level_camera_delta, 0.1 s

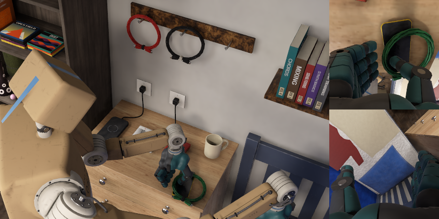R 392 1284 801, 0 100 0, -31 0 95, 156, tips 0 -96 181, 43 93 184, 14 93 184, -14 93 184, -43 93 184. L 109 1502 1213, 5 100 -2, 91 -6 -40, 30, tips 0 28 179, 43 -28 183, 14 -28 183, -14 -28 183, -43 -28 183. Camera 1542, 3 67 74, 100 -4 0

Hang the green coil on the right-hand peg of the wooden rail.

R500500500500500500500 L500512501500500499504t500504502i500499501m500499501r500499501l500499501
